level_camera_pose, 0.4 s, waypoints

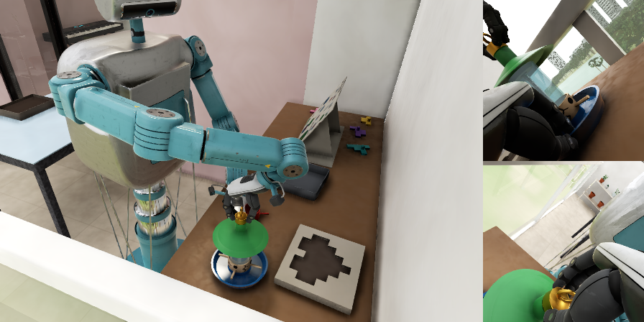R 15 559 599, 1 100 1, -92 0 40, 24, tips 15 28 124, 24 66 125, 7 66 125. L 3 736 675, 5 86 -50, -9 50 86, 0, tips 16 -42 124, 21 -55 125, 3 -55 125. Base. Camera 757, 1 55 84, 100 -3 0
R504640400501600501408500540024t500500500i500500500m500500500 L501684419505586450491550586000t500500500i500500500m500500500 B500500500

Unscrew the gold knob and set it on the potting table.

R503640400500600500402500521025t500499500i500502500m500501500 L501684419505587450491550586000t506457471i497532480m502514492
